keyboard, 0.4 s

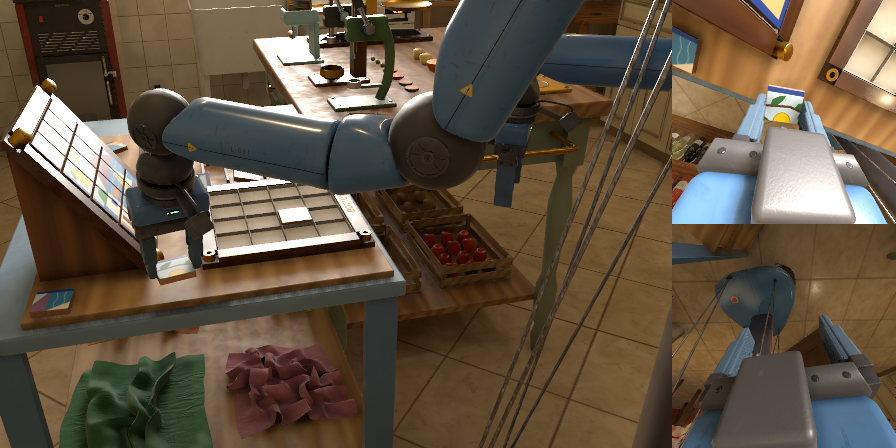R 289 460 1016, 0 100 0, 36 0 93, 94. L -230 453 766, -12 97 23, 90 0 44, 49. Base. Camera 1399, -1 46 89, 100 1 0

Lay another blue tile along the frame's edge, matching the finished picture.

L> d42 w83 q36 x4
